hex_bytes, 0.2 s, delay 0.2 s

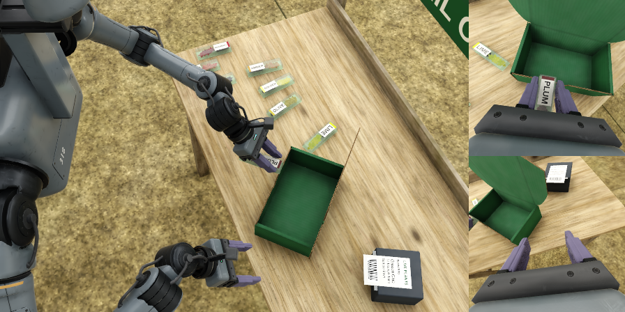R 11 1128 334, 72 67 17, 23 0 -97, 70. L 80 1175 629, 62 75 -24, -37 0 -93, 35. Base. Camera 1289, -2 88 48, 100 2 0

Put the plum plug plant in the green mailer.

80080080080080080041694096092E7FE7F8818A72800800800
